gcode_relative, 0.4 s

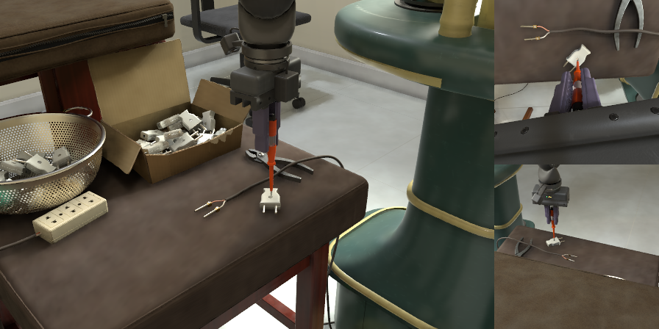R 88 396 112, 0 0 -100, 16 -99 0, 14. Camera -411 885 464, 65 -58 -49, -68 -74 -2

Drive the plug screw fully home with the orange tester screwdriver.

G91 G1 X2.1 Y0.0 Z0.0 A0.0 B0.0 C0.0 S4.7
